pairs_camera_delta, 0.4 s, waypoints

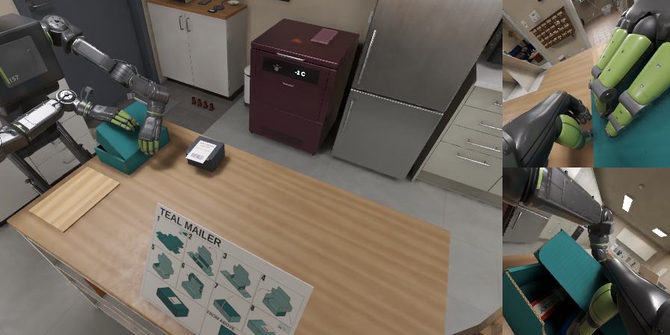R -506 -156 1163, 42 66 62, 90 -23 -37, 96, tips 7 -18 120, 22 101 126, 4 93 126, -13 95 123, -28 100 105. L -417 -79 1164, -17 67 73, 16 -71 69, 16, tips 15 -31 125, 21 -62 125, 4 -62 125, -13 -63 122, -28 -65 109. Base. Camera 1702, 3 -70 -71

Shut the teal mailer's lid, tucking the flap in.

R: position x=+0 y=+1 z=+0 rotation rx=+0.2 ry=-0.1 rz=+0.1 grip=-18 thumb thumb_x=+1 thumb_y=+6 thumb_z=+2 index index_x=+0 index_y=-15 index_z=+2 middle middle_x=+0 middle_y=-21 middle_z=-4 ring ring_x=+0 ring_y=-18 ring_z=-1 little little_x=+0 little_y=-1 little_z=+1 | L: position x=-1 y=+0 z=+0 rotation rx=+0.0 ry=+0.0 rz=+0.0 grip=+2 thumb thumb_x=+2 thumb_y=+1 thumb_z=+1 index index_x=+0 index_y=+0 index_z=+0 middle middle_x=+0 middle_y=+0 middle_z=+0 ring ring_x=+0 ring_y=+0 ring_z=+0 little little_x=+0 little_y=+0 little_z=+0 | base forward=+0 left=+0 turn_left=+0.0
